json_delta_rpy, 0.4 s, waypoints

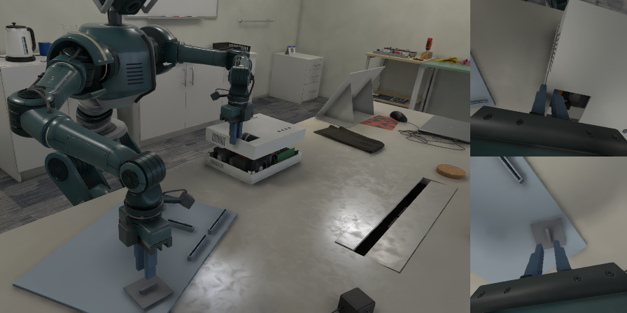R 457 -582 72, 0 1 -100, 88 -48 0, 21. L 447 16 133, 0 0 -100, 41 91 0, 12. Base. Camera 766 -1111 578, -25 88 -40, 95 30 7

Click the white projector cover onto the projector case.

{"right": {"position": {"x": 0.0, "y": 0.0, "z": 0.1}, "rotation": {"roll": -0.4, "pitch": -0.5, "yaw": -0.2}}, "left": {"position": {"x": -0.5, "y": -1.2, "z": -26.0}, "rotation": {"roll": 0.1, "pitch": 0.6, "yaw": -0.9}, "grip": 0.00}, "base": {"forward": 0.1, "left": 0.3, "turn_left": 0.0}}
